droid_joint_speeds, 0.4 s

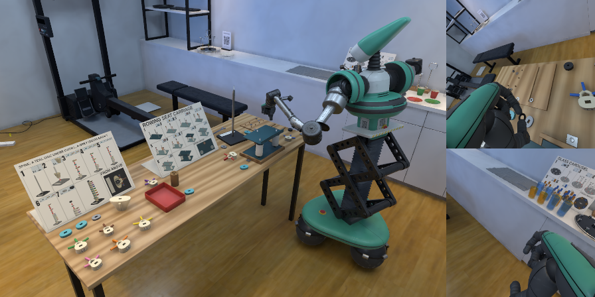R joints 116 78 -118 115 -134 62 -71, 547 -363 169, 27 22 -94, 64 -77 0, 34, tips 16 13 110, 15 80 110, 6 44 74, -10 40 66, -21 39 60. L joints -22 50 41 123 76 -75 -23, 388 403 149, 1 0 -100, -89 45 -1, 3, tips 17 -33 107, 18 -58 109, 6 -45 63, -10 -43 56, -22 -42 51. Torso joints 212. Base. Camera -1009 1512 940, 76 -43 -49, -49 -87 1

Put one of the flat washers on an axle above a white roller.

[0.00, 0.00, 0.00, 0.00, 0.00, 0.00, 0.00, 0.65, 0.000, 0.000, 0.000, 0.000, 0.000, 0.000, 0.000, 0.000, 0.000, 0.000, 0.000, 0.000, 0.000, 0.000, 0.000, -0.15, -0.17, 0.67, -0.48, 0.50, -0.57, -1.02, 1.00, 0.000, 0.000, 0.000, 0.000, 0.000, 0.000, 0.000, 0.000, 0.000, 0.000, 0.000, 0.000, 0.000, 0.000, 0.000, 0.000, 0.000, 0.000, 0.000]
